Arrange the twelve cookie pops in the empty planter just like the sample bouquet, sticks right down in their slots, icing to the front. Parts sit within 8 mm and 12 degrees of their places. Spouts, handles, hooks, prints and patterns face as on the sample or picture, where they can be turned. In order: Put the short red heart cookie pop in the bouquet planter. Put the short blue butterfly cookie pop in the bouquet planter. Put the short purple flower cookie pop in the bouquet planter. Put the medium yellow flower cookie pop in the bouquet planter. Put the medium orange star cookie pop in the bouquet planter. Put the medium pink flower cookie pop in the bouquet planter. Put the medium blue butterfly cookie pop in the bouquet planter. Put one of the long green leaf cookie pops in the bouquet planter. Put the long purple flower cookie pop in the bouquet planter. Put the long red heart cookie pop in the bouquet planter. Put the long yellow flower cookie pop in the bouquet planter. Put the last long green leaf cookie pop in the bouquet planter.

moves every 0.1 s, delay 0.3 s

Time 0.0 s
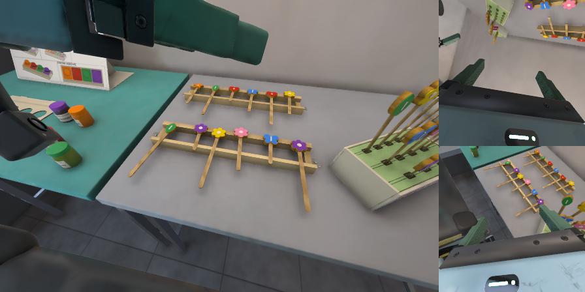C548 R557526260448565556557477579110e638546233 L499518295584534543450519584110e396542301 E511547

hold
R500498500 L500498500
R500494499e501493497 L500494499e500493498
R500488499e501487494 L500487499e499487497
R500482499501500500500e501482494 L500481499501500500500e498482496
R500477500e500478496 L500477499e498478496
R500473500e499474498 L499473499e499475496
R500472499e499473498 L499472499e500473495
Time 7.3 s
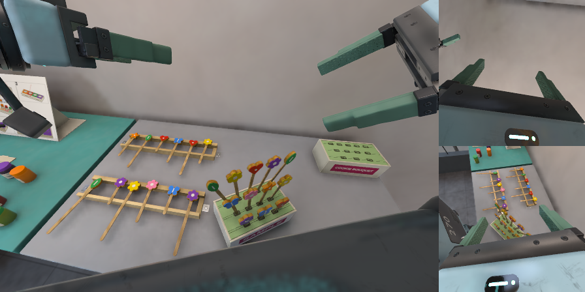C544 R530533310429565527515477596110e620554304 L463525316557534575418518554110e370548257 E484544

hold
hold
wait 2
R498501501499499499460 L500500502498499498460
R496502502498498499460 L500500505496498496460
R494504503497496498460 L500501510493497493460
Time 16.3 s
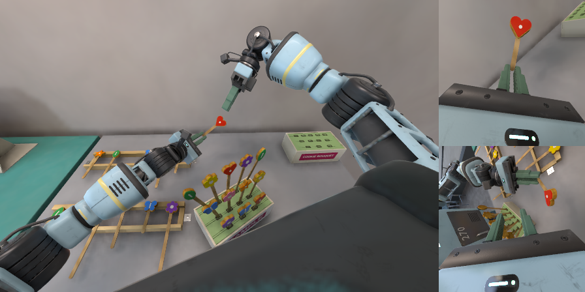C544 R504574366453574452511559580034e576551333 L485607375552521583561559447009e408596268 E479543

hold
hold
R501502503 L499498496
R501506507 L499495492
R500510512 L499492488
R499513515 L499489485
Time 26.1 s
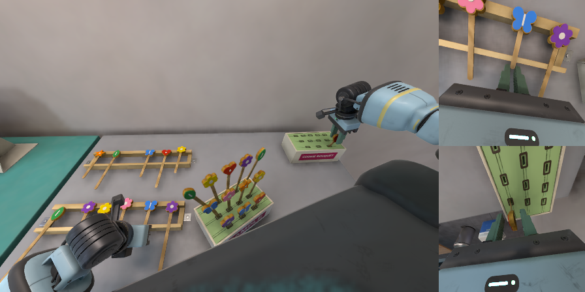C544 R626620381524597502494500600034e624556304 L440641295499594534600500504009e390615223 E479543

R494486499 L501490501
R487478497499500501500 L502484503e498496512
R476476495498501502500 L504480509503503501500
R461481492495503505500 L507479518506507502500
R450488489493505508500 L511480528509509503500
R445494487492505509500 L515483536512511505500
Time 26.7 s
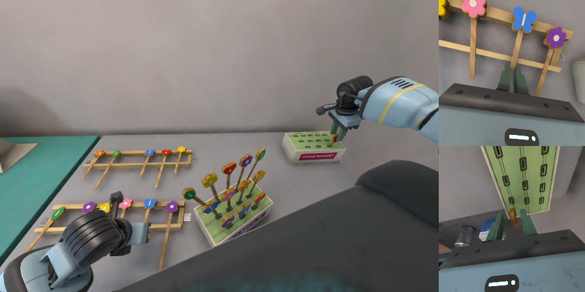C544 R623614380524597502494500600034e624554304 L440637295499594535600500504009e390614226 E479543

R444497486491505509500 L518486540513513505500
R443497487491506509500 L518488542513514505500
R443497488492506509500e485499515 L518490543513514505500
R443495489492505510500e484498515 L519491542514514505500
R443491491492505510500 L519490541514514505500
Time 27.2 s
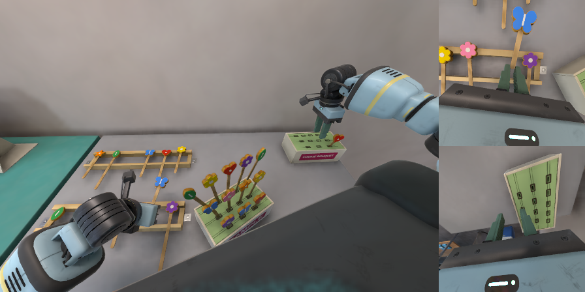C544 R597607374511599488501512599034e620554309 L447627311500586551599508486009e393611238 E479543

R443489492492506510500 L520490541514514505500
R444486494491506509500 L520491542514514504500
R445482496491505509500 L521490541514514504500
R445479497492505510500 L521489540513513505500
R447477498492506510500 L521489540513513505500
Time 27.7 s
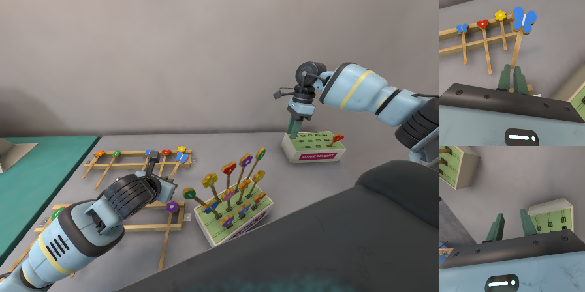C544 R566604369492596473508527596034e610554318 L458622334508571570591524465009e397608248 E479543

R448475499492506509500 L523489539514514505500
R448473500492506509500e472493514 L523488538514514505500e509488520
R449472500492505509500 L523487536513513504500
R450471501492505509500 L522487534513513504500
R453472501493505509500 L522487529511511503500
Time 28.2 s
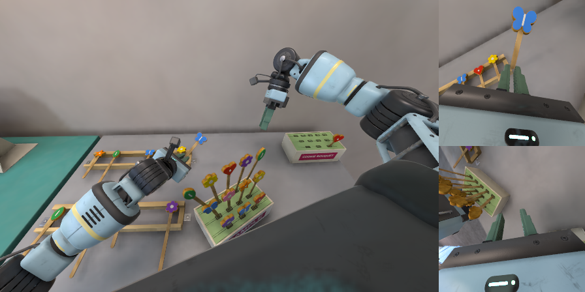C544 R536592367472588460512544589034e595554327 L470616356522554581577542452009e403604258 E479543

R460476501495505507500 L518489521508508502500
R470483501496503505500 L514491514505505502500
R480490500 L510493508
R489496499 L507496503
hold
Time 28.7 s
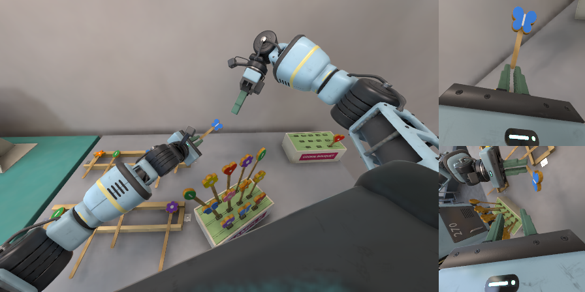C544 R510577367456576453512557581034e579550332 L482609372536538585562558447009e410596268 E479543

hold
hold
hold
hold
hold
R501501500
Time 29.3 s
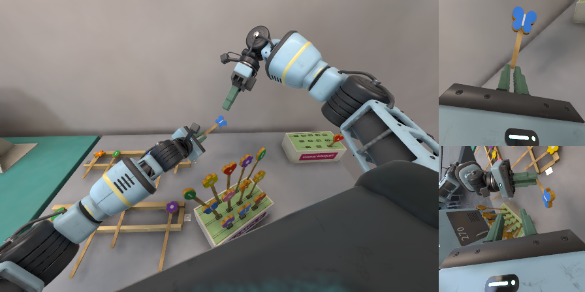C544 R505574367453574452511559580034e575549333 L484607375537537585561560447009e412595270 E479543

hold
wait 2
R500502503 L500498496
R500505507 L500495492
R500509511 L499492488
R499513514 L498490486
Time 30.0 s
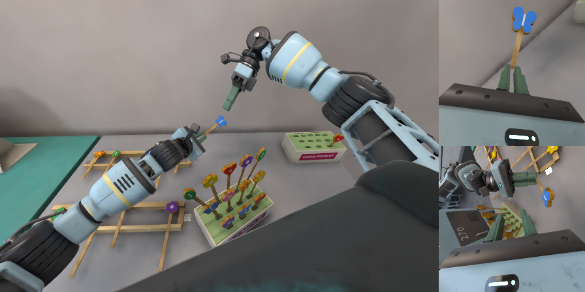C544 R505575368453574452511559580034e575549333 L485607374538537585561560447009e412595270 E479543

R498515513 L499490486
R496517509 L499491487
R492520500 L500494491
R488522493 L500497495
R489519491
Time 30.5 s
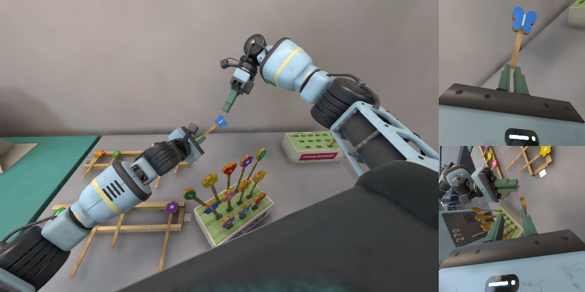C544 R504581373453574451511559580034e569551334 L484602367537537585561560447009e409596268 E479543

R492513492500500500475 L500499500
R496507495
L500500500
hold
L500501500500500500512
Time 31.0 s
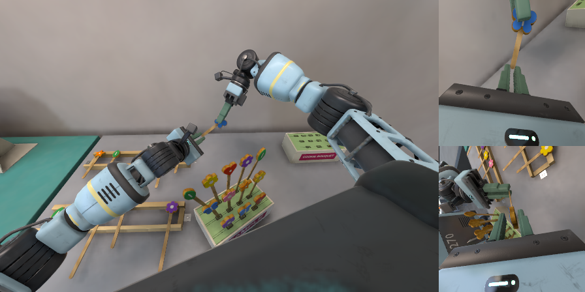C544 R499590370454574451511559580019e569556334 L484601365537537585561560447009e407596267 E479543

hold
hold
hold
L500499499500500500511
R502497502 L498499496
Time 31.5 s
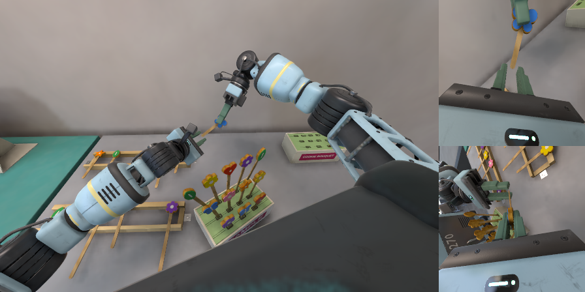C544 R499591370453574452511559580010e569556334 L484601365537537585561560447021e407596267 E479543

R506495504 L493499491
R514496505501500499500 L486499484498498499500
R524500505502499497500 L478501478496496498500
R536506503505497494500 L469505473493492497500e476504480
R543512502507495491500 L462510470490489496500
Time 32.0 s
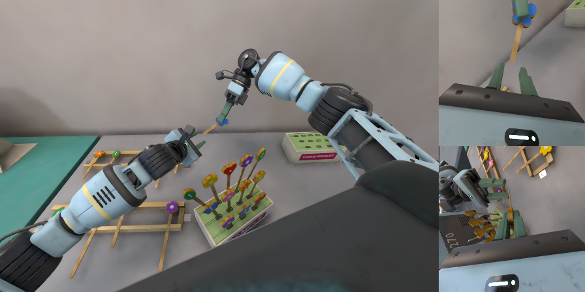C544 R502589371454575452512559580010e570555334 L481600361537538585562558447032e404597264 E479543

R548516502507494489500 L458512469488487495500
R549516502508493488500 L456513469488486494500
R550516501508493487500 L455514469488486494500
R550515501508493488500e526494491 L455515469487486495500
R550514502508493488500 L456515469487486495500
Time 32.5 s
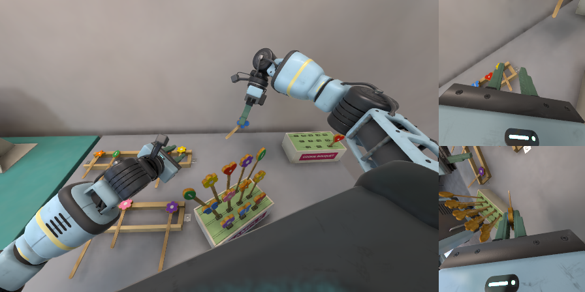C544 R523594373469585457513548587010e580554332 L463605347525549584574546451032e393599254 E479543

R550512502508494488500 L456514469488486495500
R551510502508494488500 L456515468488487495500e477492470
R551507503508493488500 L457514467488487495500e478489470
R551504504508493488500 L457513466487486495500e480488469
R551502505508494488500 L458513467487486495500
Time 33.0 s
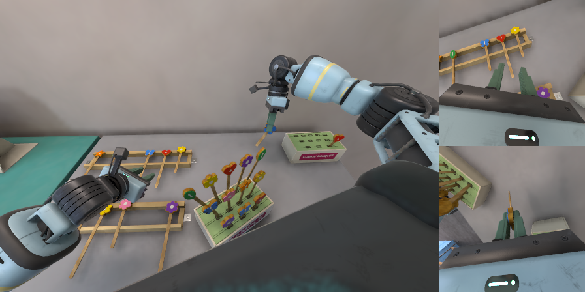C544 R553602374497596471510530595010e597552326 L436613328509567574590526466032e379598234 E479543

R552501505508494488500 L458514466488486495500
R551501505508494488500 L459514465488487495500
R551498506508493488500 L459513465488487495500
R551498506508493488500 L459513465488486494500
R550500506508494489500 L460513466488486495500
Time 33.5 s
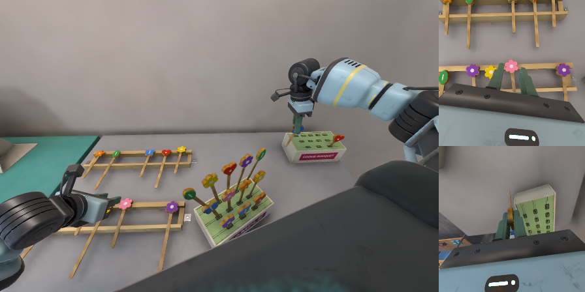C544 R581604376521597486503513599010e610551318 L413621309499582557598511486032e369591216 E479543

R547502505507495490500 L462514468489488495500
R538505504505496493500 L469515473491490496500
R529508502502498496500 L476515480493493498500
R518508502 L485513490496496499500
R510507502 L494511498
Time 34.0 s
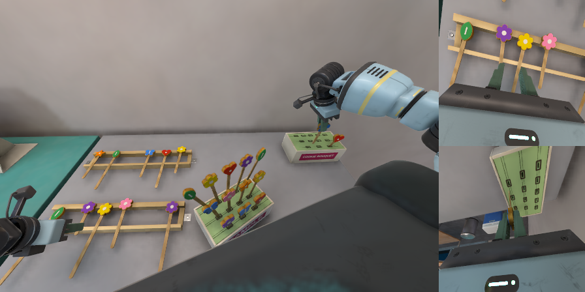C544 R605604379538592501494501600010e618551311 L394628293496592540600501507032e364582202 E479543

R504504500 L498507501
hold
hold
hold
hold
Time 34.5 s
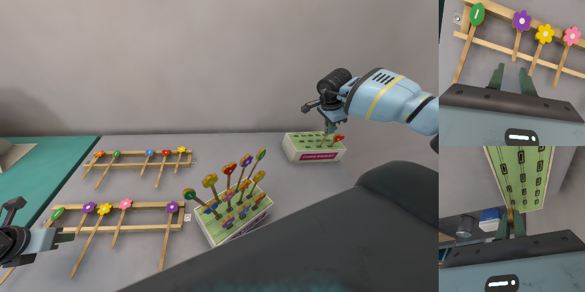C544 R613607380540591502493500600010e621552308 L388633289496594535599500512032e363579197 E479543

hold
hold
R499499501
hold
R500500500
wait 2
R499502500 L501504502
R499504501 L501509505
R499507501 L501511505
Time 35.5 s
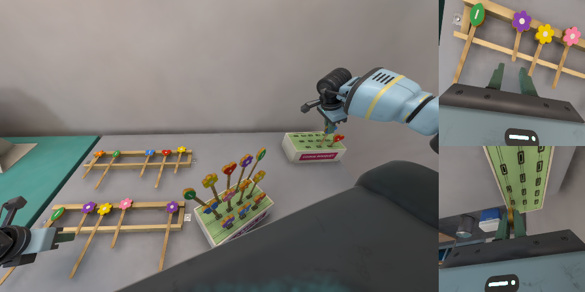C544 R612607380540592503493500600010e621552308 L389633289496594535599500512032e363579198 E479543

R499510500 L500510504
R500515500 L500509504
R500519500 L500508504
R500519499 L500507503
R500516499 L500507502
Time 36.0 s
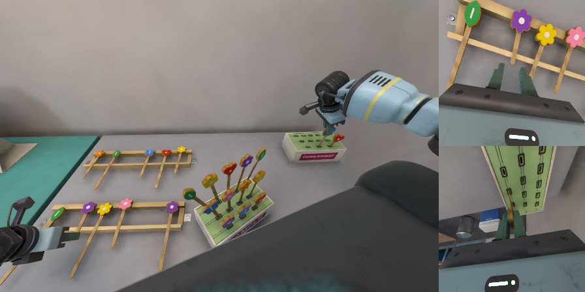C544 R612610380540592503493500600010e621553308 L389637291496594535599500512032e364582199 E479543

R500511499 L500506502
R500507499 L500504502
L500502501
R500502499
hold
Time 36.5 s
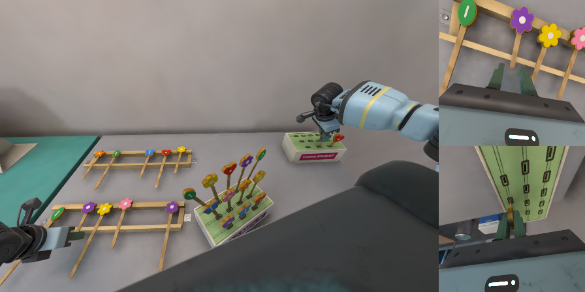C544 R612619380540591503493500600010e620555308 L389641293496594535599500512032e365585201 E479543

hold
R500500500500500500500
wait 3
R500500500500500500524 L499500500500500500476
hold
L500500500
hold
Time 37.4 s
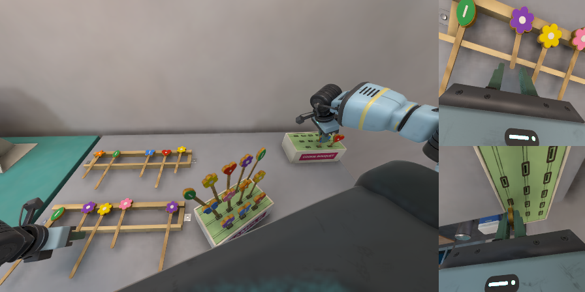C544 R612619380540591503493500600010e620555309 L389642293496594535599500512032e366585201 E479543

hold
hold
R500499500 L500498500
R498495499 L500493499
R494489498 L503487501501501500500
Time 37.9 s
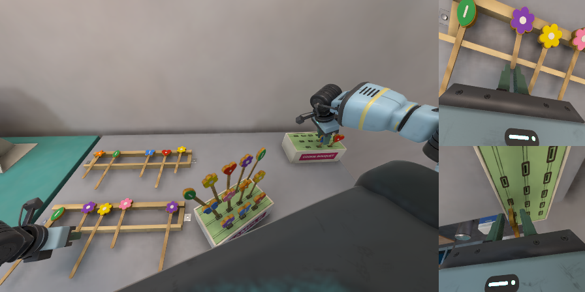C544 R612619380541591503493500600034e620555309 L389642293496594535599500512009e365585201 E479543

R488483498 L509479506502503501500
R480480497498501502500 L517475515504505502500
R467482495496503505500 L528478525508509503500
R457488492494504508500 L536482533511512505500
R451494491492505511500 L540486537512513505500
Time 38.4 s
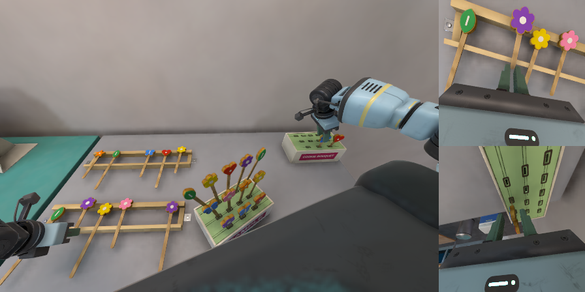C544 R608614379540592503493500600034e620554309 L391634295496593537600501509009e365584202 E479543

R449498490492507512500 L543488538512513505500
R448500490492507512500 L543490538512513505500
R447498490491506512500 L543490538512513505500
R447495491491507512500e480499515 L543491538512513505500
R447492492492507512500 L543491538512514505500e519510532
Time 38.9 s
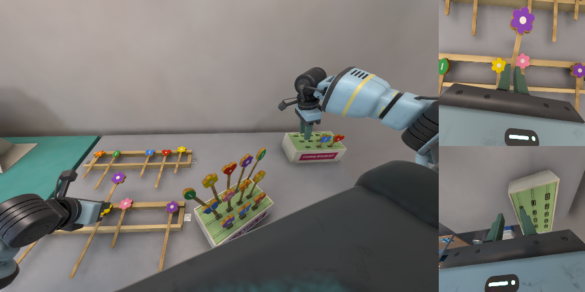C544 R580609374521597487503513599034e611554317 L414625315500582558598511485009e372596220 E479543

R448488493492506512500 L542491538512514505500e519508531
R450484494492506512500 L542490538513513505500e521507530
R451481495492507512500 L543492537512513505500
R452476497492507512500 L543490537512513505500
R453474497492506512500 L543490537512514505500
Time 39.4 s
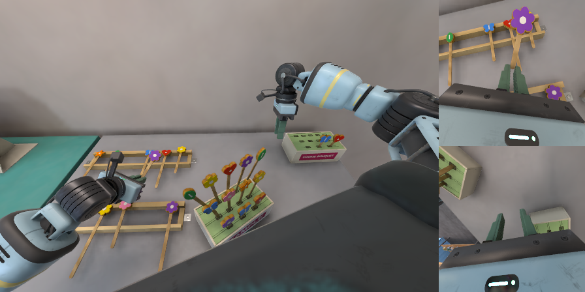C544 R552604370497595470510530595034e600554324 L438620336509567574590526465009e384602239 E479543

R454473497492506512500 L542490537512514505500
R455470498492507512500 L542489537513513504500
R456469498492507512500 L542490537512513504500
R457469499492506512500 L543489536512513505500
R461472499493506511500 L540488533511512505500
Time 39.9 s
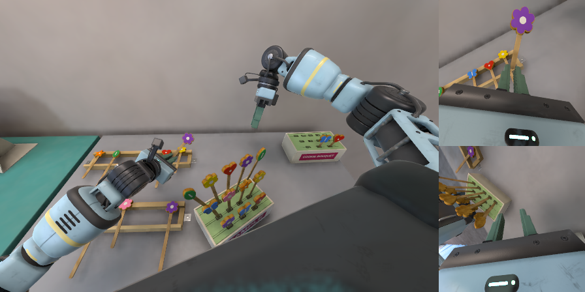C544 R526589368472586458513547588034e587553330 L462614357524550583576544452009e398602255 E479543

R468477499494505508500 L535489528509510503500e521486524
R476482499496503505500 L527490521507508502500
R484490498 L517492512
R490496498500500501500 L509494505501501500500
R496499499500500501500
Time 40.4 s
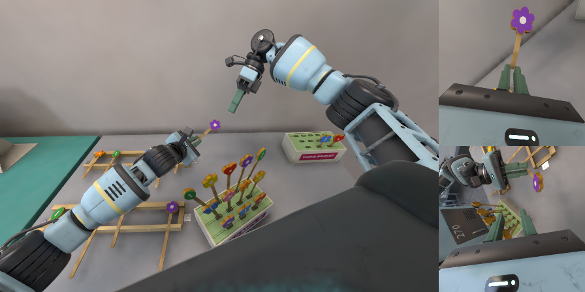C544 R507575368454575452512559580034e576551333 L482608373538537585561559447009e410596268 E479543

L500500501
hold
L500500500
hold
hold
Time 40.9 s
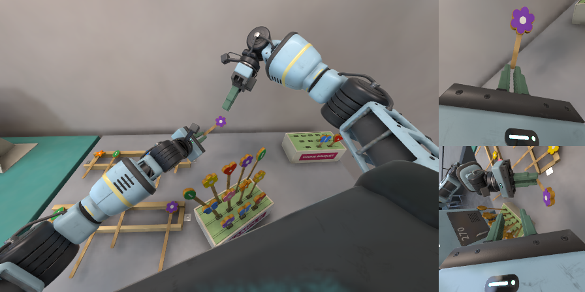C544 R505574367453574452511559580034e575550333 L485607375539536585561559447009e412595270 E479543

R500502503 L500498497
R500505507 L499495493
R500509510 L499492489
R500512513 L499490486
R498515513 L499490485
R497517511 L499491486
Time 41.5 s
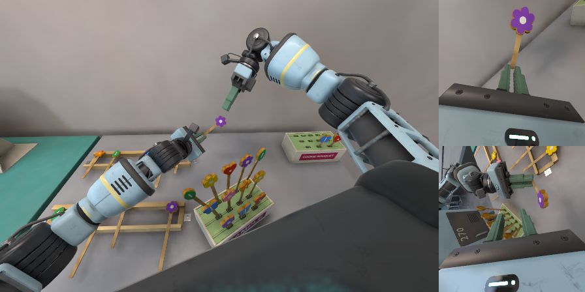C544 R505576369453574452511559580034e574551334 L484605373539536585561559447009e411596270 E479543

R493520503 L499493490
R489521495 L500496494
R489519491
R491515492501500500476
R495508495 L500499500
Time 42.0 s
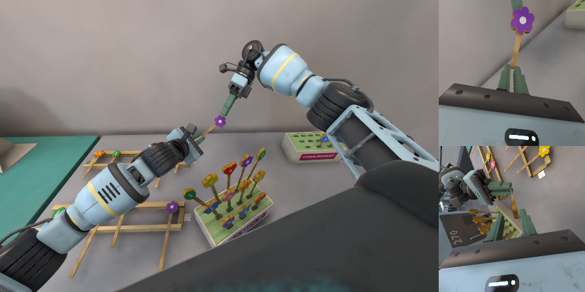C544 R502586373453574451511560579034e568555334 L484601365539536585561559447009e407596267 E479543

hold
R500500500
L500500500500500500512
R500500500
L500500500
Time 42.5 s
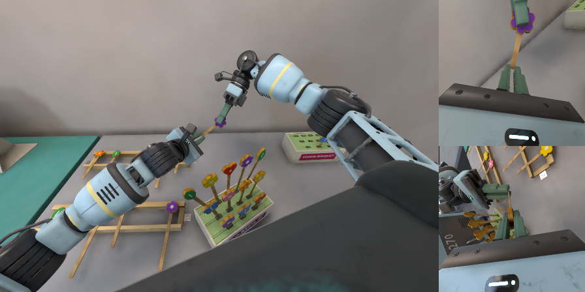C544 R499591370453574452511559580010e569557334 L484600365539536585561559447009e407596267 E479543

hold
L499500500500500500511
R503497502 L498500497
R507494504 L496499493
R517498505501499497500 L491499489499498499500
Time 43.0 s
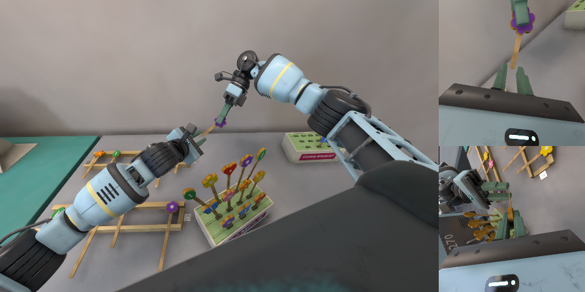C544 R499591370453574452511559580010e569557334 L484600365539536585561559447028e407596267 E479543

R528505505503497493500 L486501485496496498500
R540514505506494488500 L484507485493492496500
R550521503509492484500 L483512489490489495500
R556525502510491481500e526493495 L482517493487486494500
R558524502511490480500 L482520495485484492500
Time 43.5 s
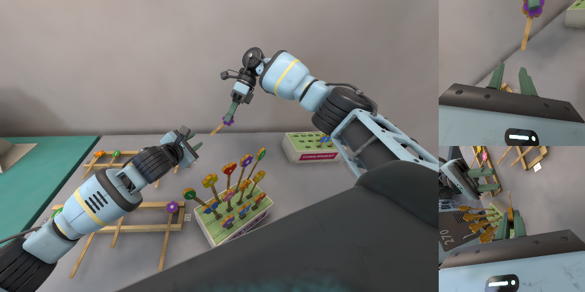C544 R509591373460579453513555582010e571556334 L479601360536539585564556448032e404598264 E479543

R558521502511490480500 L482523497485483492500
R558518502510490480500 L482523498485483492500
R560513503510490480500 L483523499485483492500
R561508505511490480500 L482524499485483492500e508502503
R561502505511490480500 L483522498485483492500
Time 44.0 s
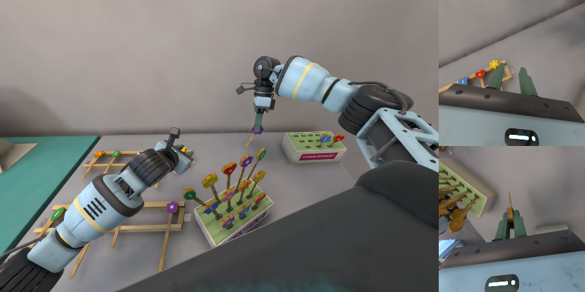C544 R539603374498594467513533594010e585553331 L469611357518556581584533458032e406603260 E479543

R561498505511490479500 L482522498485483493500
R560496506511490480500 L484522499485484493500
R559495506510491481500 L485522499486485493500
R551498505508493485500 L488521500489488494500
R541503504505496491500 L491520502491490495500
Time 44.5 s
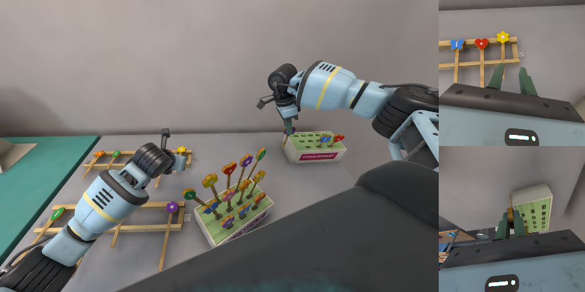C544 R573605376539592490502510600010e600551324 L460623356504576565598511481032e411605262 E479543

R528507503502498496500 L494516504495494497500
R516508502 L498511504498498499500
R506505501 L499506503
R502502500
L500500500
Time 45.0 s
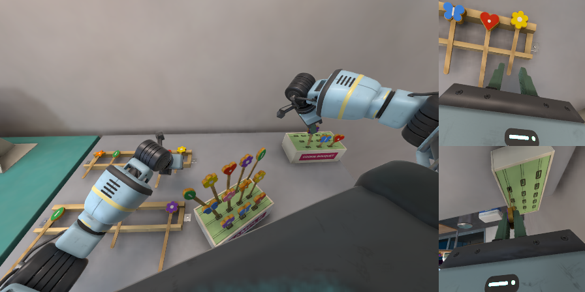C544 R596607379555583504493500600010e612551316 L455634357501586552600500498032e415606264 E479543

hold
hold
R499501500 L499503501
R497503501 L499506503
R498507501 L499508503
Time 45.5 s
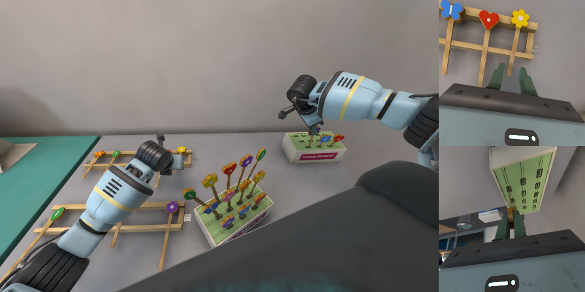C544 R596607379555583504494500600010e612551316 L455635357501585552600500498032e416606264 E479543

R501510500 L500508503
R503514500 L500508503
R504518500 L500506503
R503519500 L500505503
R503516500e499501501 L501505504
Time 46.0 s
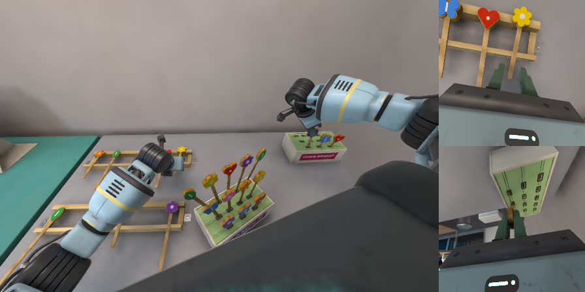C544 R596611379555583504494500600010e612553316 L454638359501585552600500498032e417606264 E479543

R502512499 L501504503
R501508499 L500503502
hold
hold
R500501499499500500524 L500500500500500500477
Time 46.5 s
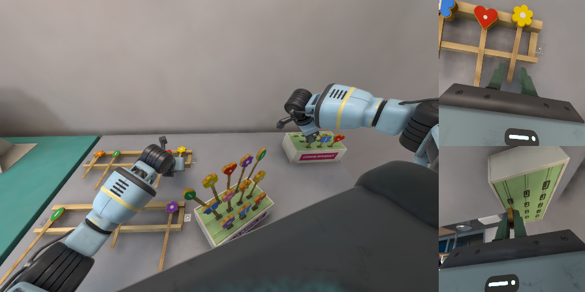C544 R598619379556583504493499600010e612554316 L455641360501586552600500498032e418606264 E479543

hold
R500500500
hold
hold
R498497500 L500497499
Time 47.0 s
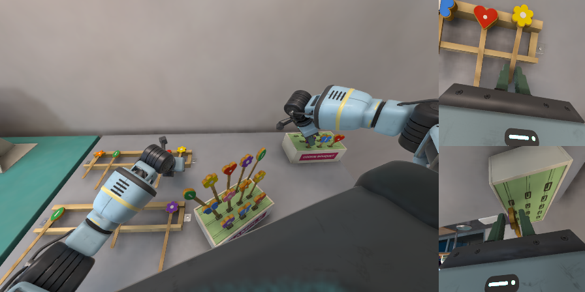C544 R598620379556583503493500600034e611554317 L455641360501586552600500498009e418606264 E479543

R495492500 L500493498
R488485499 L500486497502501501500
R481479498500501501500 L501481497503503501500
R469480496497503505500 L503480499506506502500
R459485495494505511500 L505482501510509504500
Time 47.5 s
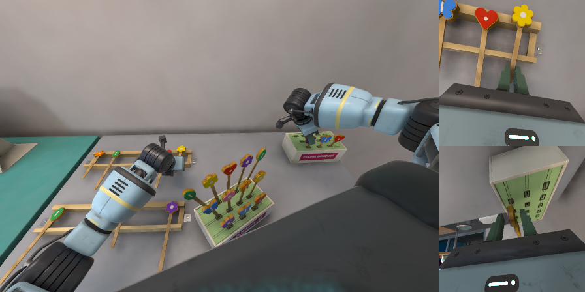C544 R595616378555583503493500600034e611553317 L454638360501585553600500497009e417606264 E479543

R450491494492507515500 L508484504513512505500
R446494493491509517500 L511483506515515505500
R445491492490509517500 L513484508516515505500
R445486492490509518500 L515486510516515505500
R446481493490509518500 L516487510516516506500e492497497
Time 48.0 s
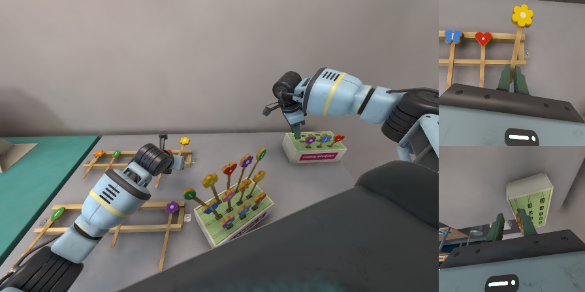C544 R575609376540591491501509600034e604551322 L458629360506575566598508482009e413606262 E479543

R448478494490509518500 L516487510516516506500e492496498
R449474494490509518500 L516488511516515505500e494497499
R450473494490509518500 L516490511516515505500
R451471494491509518500 L516488510516516505500
R451469494491509518500 L516487510516516505500
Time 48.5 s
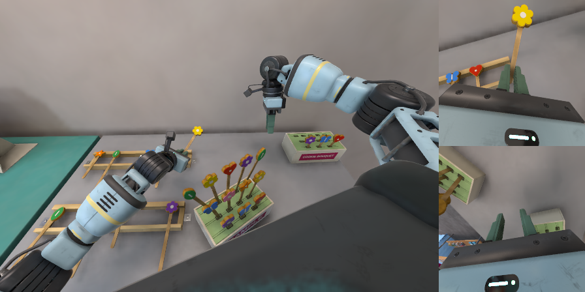C544 R543598372501595467513532594034e590551329 L467621367523552582586529458009e408605260 E479543

R452469494490508518500e483496505 L515487509516515505500
R453469495491508518500 L515488508515514505500
R459473496492507515500 L514488506513512504500
R467478496494506511500 L514488505510509503500
R477486497496504507500 L512490503506506502500
